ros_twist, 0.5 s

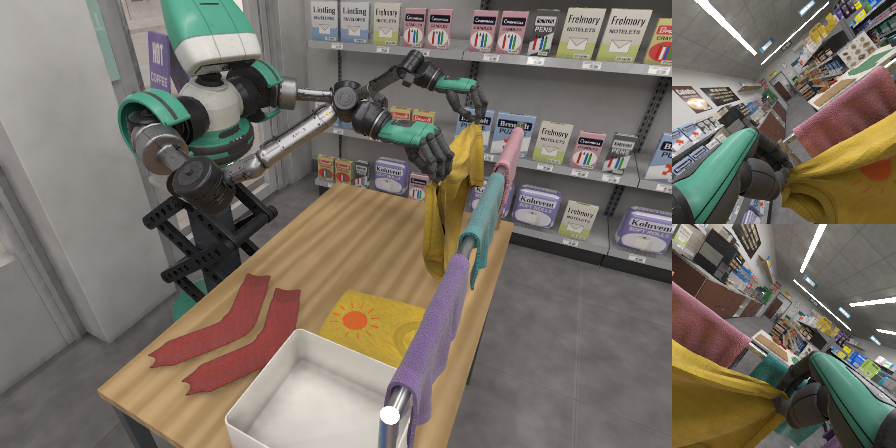R 765 -134 319, 51 1 -86, 86 0 51, 2, tips 15 40 123, 21 57 125, 5 57 125, -12 53 122, -27 54 109. L 763 217 318, 49 0 -87, -87 0 -49, 0, tips 13 -48 120, 20 -56 125, 4 -55 124, -13 -51 122, -28 -52 109. Base. Camera 919 -850 666, -39 74 -55, 89 46 -2

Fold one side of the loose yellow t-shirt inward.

right_twist: {linear: {x: -0.098, y: -0.001, z: -0.093}, angular: {x: -0.01, y: 0.03, z: 0.00}}
right_gripper: {position: 0.000}
right_thumb: {thumb_x: 0.000, thumb_y: 0.000, thumb_z: 0.000}
right_index: {index_x: 0.000, index_y: 0.000, index_z: 0.000}
right_middle: {middle_x: 0.000, middle_y: 0.000, middle_z: 0.000}
right_ring: {ring_x: 0.000, ring_y: 0.000, ring_z: 0.000}
right_little: {little_x: 0.000, little_y: 0.000, little_z: 0.000}
left_twist: {linear: {x: -0.099, y: -0.001, z: -0.092}, angular: {x: -0.01, y: 0.02, z: 0.00}}
left_gripper: {position: 0.000}
left_thumb: {thumb_x: 0.000, thumb_y: 0.000, thumb_z: 0.000}
left_index: {index_x: 0.000, index_y: 0.000, index_z: 0.000}
left_middle: {middle_x: 0.000, middle_y: 0.000, middle_z: 0.000}
left_ring: {ring_x: 0.000, ring_y: 0.000, ring_z: 0.000}
left_little: {little_x: 0.000, little_y: 0.000, little_z: 0.000}
cmd_vel: {linear: {x: 0.000, y: 0.000}, angular: {z: 0.000}}
